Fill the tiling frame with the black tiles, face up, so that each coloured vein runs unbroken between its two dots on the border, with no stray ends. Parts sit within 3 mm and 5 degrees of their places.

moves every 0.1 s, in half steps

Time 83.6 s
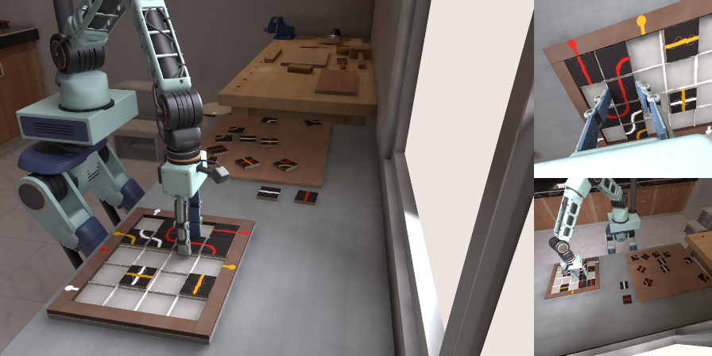C527 R461633442500600500480500402056e427508501

hold
hold
hold
hold
R500484500500500500506
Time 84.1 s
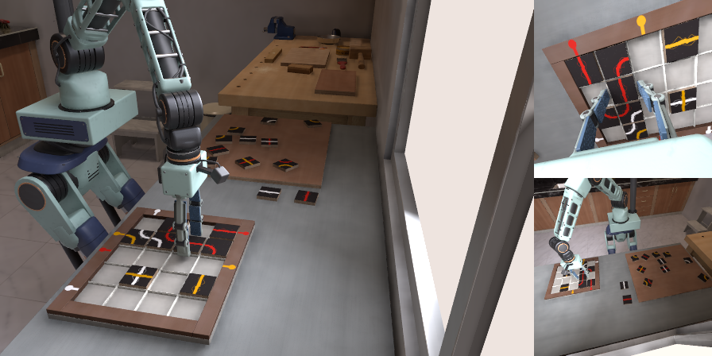C527 R461633442500600500480500402064e427508501

R499468504
R507460527500498500500
R516464552
R524470576500498500500
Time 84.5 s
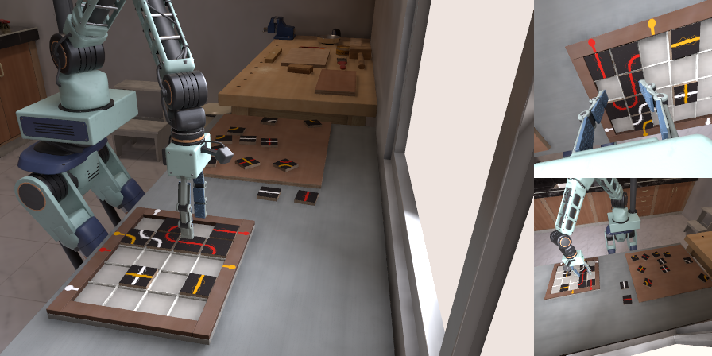C527 R464625449500600500481500402070e426502506

R525478593500496500500
R529484602500496500500e506466566
R531486602500496500500
R529490602501496502500
